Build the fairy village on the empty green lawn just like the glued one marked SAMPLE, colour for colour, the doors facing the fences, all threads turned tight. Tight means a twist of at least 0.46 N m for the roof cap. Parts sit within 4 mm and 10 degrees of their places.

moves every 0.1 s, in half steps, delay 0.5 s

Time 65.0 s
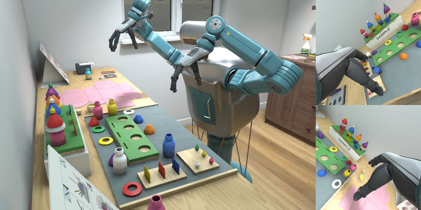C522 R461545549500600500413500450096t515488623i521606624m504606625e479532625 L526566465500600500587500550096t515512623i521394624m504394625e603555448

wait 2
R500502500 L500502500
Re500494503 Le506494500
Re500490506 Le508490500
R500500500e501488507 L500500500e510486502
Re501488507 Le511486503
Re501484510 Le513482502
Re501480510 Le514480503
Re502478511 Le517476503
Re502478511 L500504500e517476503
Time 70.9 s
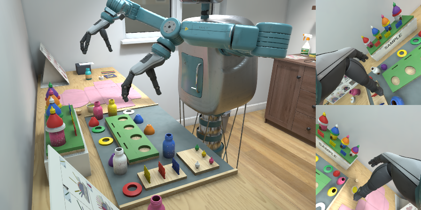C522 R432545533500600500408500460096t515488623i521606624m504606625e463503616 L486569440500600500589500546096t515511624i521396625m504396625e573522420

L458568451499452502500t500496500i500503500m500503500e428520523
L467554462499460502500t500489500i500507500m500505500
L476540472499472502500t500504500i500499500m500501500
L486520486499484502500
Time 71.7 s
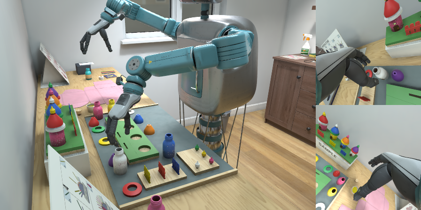C522 R432545533500600500408500460096t515488623i521606624m504606625e463503616 L469596421500600500541499591055t515486625i521417626m504415625e548530426

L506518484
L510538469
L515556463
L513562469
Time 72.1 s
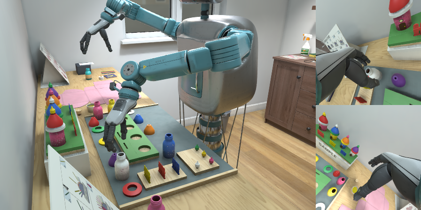C522 R432545533500600500408500460096t515488623i521606624m504606625e463503616 L468598419500600500537500593062t515491625i521415626m504415625e547531427

L508558481
L501544493
L500524500e492504504
Le496496502
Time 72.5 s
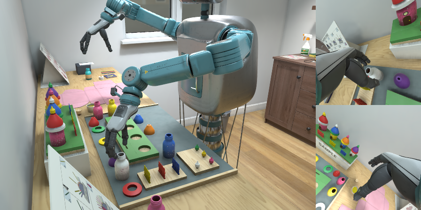C522 R432545533500600500408500460096t515488623i521606624m504606625e463503616 L469604414500600500537500593062t515492625i521415626m504415625e548534426

hold
hold
hold
Lt500495500i500505500m500506500
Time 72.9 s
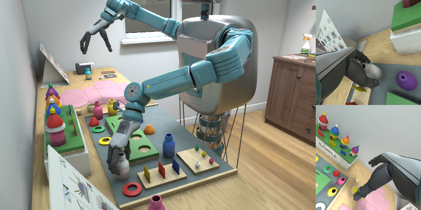C522 R432545533500600500408500460096t515488623i521606624m504606625e463503616 L470614412500600500537500593062t515492625i521415626m504415625e548538426

Lt500489500i500510500m500511500
L500500500t500489500i500511500m500512500
Lt500489500i500512500m500512500
Lt500492500i500506500m500505500
Lt500496499i500504499m500501499
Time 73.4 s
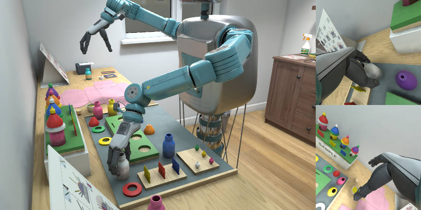C522 R432545533500600500408500460096t515488623i521606624m504606625e463503616 L470614412500600500537500593060t515491625i521416626m504416625e548538426

Lt501483496i500511497m500504498
Lt502472492i499518495m500509497
L499486502500504500500t503469490i499520494m500510496
L500460503500508500500t503468489i499523493m501513496
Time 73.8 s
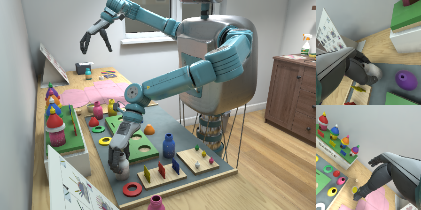C522 R432545533500600500408500460096t515488623i521606624m504606625e463503616 L470614412500600500537500593039t515481625i521427626m504427626e548538426

L505450510500524500500
L510464519500550500500
L513484524500570500500t503469490
L515492526500576500500t503470491i498522494e557488483
L515494529500576500500t503472492i498520495m500512497
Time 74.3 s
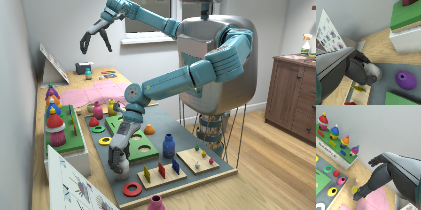C522 R432545533500600500408500460096t515488623i521606624m504606625e463503616 L470612412500600500539500592036t515479624i521428625m504428625e549536426

L515494529500578500500t502473492i498519495m500511497
L517496530501578498500t502474493i499518495m500510497
L515496529501578498500t502476493
R500500500 L514494527503576500500t502477494i499517496
